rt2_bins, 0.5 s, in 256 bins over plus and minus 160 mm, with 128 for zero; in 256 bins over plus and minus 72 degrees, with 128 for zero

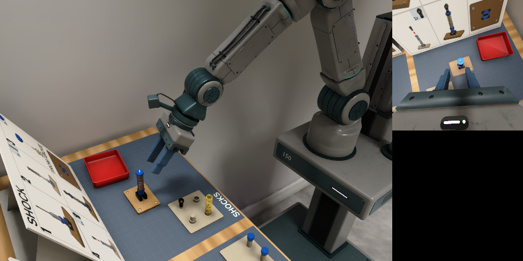R 631 -120 973, 53 -13 -84, -26 -97 -2, 37. Base. Camera 942 448 1517, -50 -65 -57, -81 59 4

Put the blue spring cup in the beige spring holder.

0 151 115 111 125 120 131 161 128 128 128
